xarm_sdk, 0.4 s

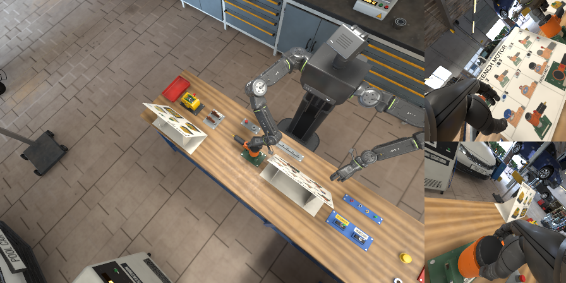R 534 -125 171, 0 0 -100, 50 -87 0, 53, tips 13 6 105, 20 71 105, 5 71 105, -9 36 47, -18 35 43. L 414 341 217, 34 0 -94, -87 38 -31, 34, tips 12 -16 104, 20 -62 106, 6 -62 105, -9 -34 55, -18 -33 50. Base. Camera 967 95 1548, -20 -31 -93, -65 76 -12
right.set_servo_cartesian([533.7, -124.5, 171.3, -179.9, 0.1, 29.7])
right.set_gripper_position(558)
right.move_thumb(13.2, 5.9, 104.8)
right.move_index(19.9, 71.5, 105.4)
right.move_middle(5.4, 71.2, 105.2)
right.move_ring(-8.7, 35.8, 47.1)
right.move_little(-18.3, 34.9, 42.8)
left.set_servo_cartesian([413.7, 341.3, 217.2, -161.6, 7.5, -110.9])
left.set_gripper_position(354)
left.move_thumb(12.1, -16.2, 104.0)
left.move_index(19.7, -62.5, 105.8)
left.move_middle(5.7, -62.2, 105.1)
left.move_ring(-8.7, -34.0, 55.2)
left.move_little(-17.7, -32.9, 49.9)
base.move(0.0, 0.0, 0.0)

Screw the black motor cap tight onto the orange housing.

right.set_servo_cartesian([533.3, -123.2, 170.7, -180.0, 0.1, 55.7])
right.set_gripper_position(606)
right.move_thumb(13.3, 3.8, 104.8)
right.move_index(20.0, 74.0, 105.4)
right.move_middle(5.1, 73.5, 105.3)
right.move_ring(-8.8, 36.1, 47.0)
right.move_little(-18.0, 34.9, 42.7)
left.set_servo_cartesian([413.4, 342.0, 217.0, -161.6, 7.5, -110.9])
left.set_gripper_position(356)
left.move_thumb(12.0, -16.0, 104.0)
left.move_ring(-8.7, -34.0, 55.1)
left.move_little(-17.3, -32.9, 50.1)
